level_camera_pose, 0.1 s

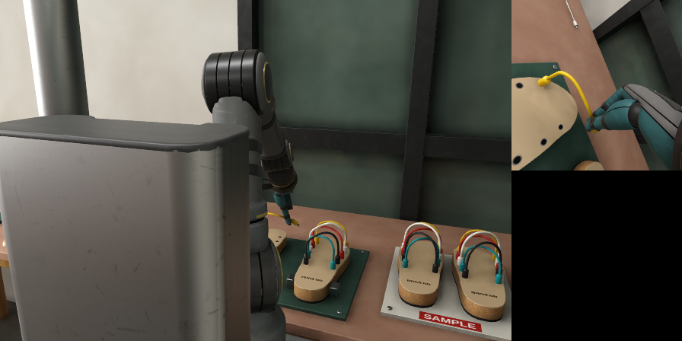R 77 378 958, 21 98 -1, 8 -1 100, 0, tips 11 35 106, 14 42 105, 5 38 52. Base. Camera 454, 0 26 97, 100 1 0
R519595490521598499508499600000t500500500i500500500m500500500 B500500500

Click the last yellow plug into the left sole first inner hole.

R520598490529596498506500600000t502516494i502489495m500500501
